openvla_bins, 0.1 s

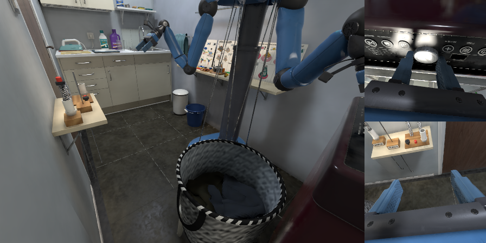R -270 -477 997, -66 74 -12, -59 -41 70, 94. L 484 -10 356, 28 96 3, 84 -25 48, 45. Base. Camera 1135, 2 -87 -49

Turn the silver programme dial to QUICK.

128 128 128 128 128 128 255 128 128 128 128 115 121 105 128 128 128
